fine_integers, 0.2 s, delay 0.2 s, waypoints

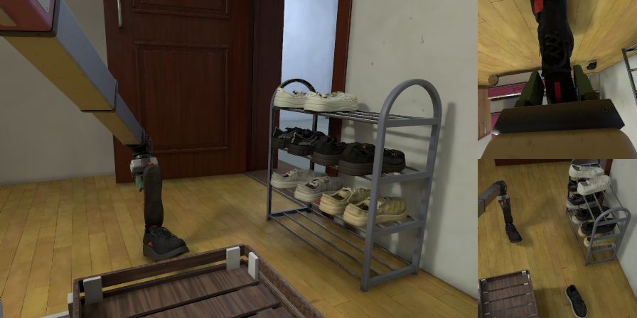R 348 905 253, 6 -63 -77, 100 7 3, 52. Camera 129 -319 640, 42 88 -23, 90 -43 1
34772,90494,25272,17579,18612,-5982,5232

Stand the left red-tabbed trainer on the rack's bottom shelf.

34088,91369,29772,17827,18453,-5450,3959
